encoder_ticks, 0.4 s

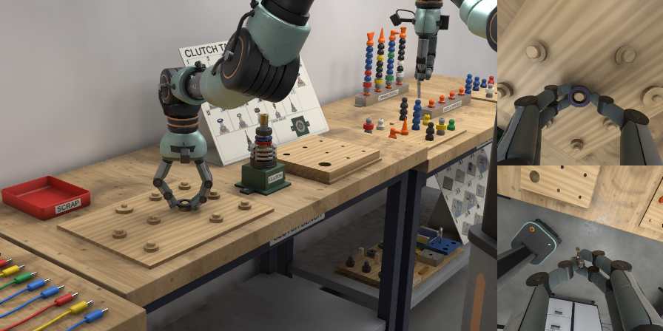R joints 26 -8 86 -8 -111 40, 546 -188 233, 1 -1 -100, 77 -64 1, 0, tips 0 -7 145, 12 8 147, -12 0 144. L joints 9 20 68 19 -78 -111, 448 395 28, 0 0 -100, 24 97 0, 27, tips 0 23 145, 12 -21 146, -12 -21 146. Torso joints 920. Base. Camera -861 702 567, 90 -30 -33, -32 -95 1
2347,1959,3025,1956,781,2509,0,0,-7,145,12,8,147,-12,0,144,2149,2270,2823,2270,1159,784,27,0,23,145,12,-21,146,-12,-21,146,920,0,0,2048

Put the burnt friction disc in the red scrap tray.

2346,1959,3026,1956,780,2508,0,0,0,142,12,-4,142,-12,-3,143,2110,2289,2958,2290,1081,825,12,0,13,142,12,-13,144,-12,-14,145,920,0,0,2048
